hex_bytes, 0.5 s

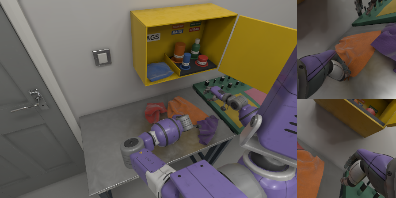R 408 722 767, -25 84 48, -39 -54 75, 30, tips 15 24 124, 21 69 125, 4 69 125, -13 70 122. L 201 809 569, 2 100 1, 5 1 -100, 0, tips 15 -46 122, 21 -50 125, 6 -47 124, -13 -47 122. Base. Camera 824, 1 70 71, 100 -2 0

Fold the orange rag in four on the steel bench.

800800800800800800AFE800800800800800800800800800800800800674A9F7F77F780D820FFF800800800800800800800800800800800800800800800
